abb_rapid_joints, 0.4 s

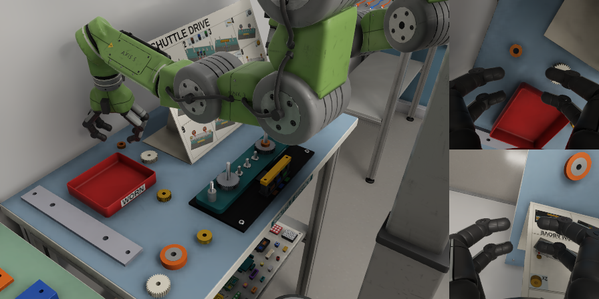R joints 29 -28 78 62 59 -146 -76, 408 -380 1011, 1 0 -100, -26 96 -1, 32, tips 18 -24 131, 18 24 131, -18 24 131, -18 -24 131. L joints -7 -2 65 32 42 -113 72, 557 122 937, 4 -9 -100, -88 -48 1, 49, tips 18 34 134, 18 -31 131, -18 -33 132, -18 32 131. Torso joints 822. Base. Camera -126 681 1530, 45 -67 -59, -82 -57 2
T_ROB_R: MoveAbsJ [29.1,-27.5,78.3,61.6,58.5,-146.0,-75.8], vmax, fine, tool0;
T_ROB_R: g_MoveTo 31.7;
T_ROB_R: Set_thumb [18.1,-23.9,131.1];
T_ROB_R: Set_index [18.4,23.8,131.0];
T_ROB_R: Set_middle [-18.4,23.9,130.7];
T_ROB_R: Set_ring [-18.4,-23.6,130.8];
T_ROB_L: MoveAbsJ [-6.5,-1.9,65.0,32.1,41.6,-112.8,72.2], vmax, fine, tool0;
T_ROB_L: g_MoveTo 48.9;
T_ROB_L: Set_thumb [18.4,33.5,134.1];
T_ROB_L: Set_index [18.4,-31.4,131.0];
T_ROB_L: Set_middle [-18.4,-32.5,132.4];
T_ROB_L: Set_ring [-18.4,31.8,131.3];
Set_torso [822.5];
Set_base [0.0,0.0,0.0];

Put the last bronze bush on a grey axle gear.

T_ROB_R: MoveAbsJ [29.1,-27.6,78.3,61.6,58.6,-146.0,-75.8], vmax, fine, tool0;
T_ROB_R: g_MoveTo 31.4;
T_ROB_R: Set_thumb [18.1,-23.1,131.6];
T_ROB_R: Set_index [18.4,23.0,131.0];
T_ROB_R: Set_middle [-18.4,23.8,130.8];
T_ROB_R: Set_ring [-18.4,-23.6,130.9];
T_ROB_L: MoveAbsJ [-9.3,8.4,57.2,25.9,36.8,-110.7,74.9], vmax, fine, tool0;
T_ROB_L: g_MoveTo 37.6;
T_ROB_L: Set_thumb [18.4,29.3,130.6];
T_ROB_L: Set_index [18.4,-25.2,130.8];
T_ROB_L: Set_middle [-18.4,-25.3,131.0];
T_ROB_L: Set_ring [-18.4,24.1,130.7];
Set_base [-0.1,0.0,0.0];
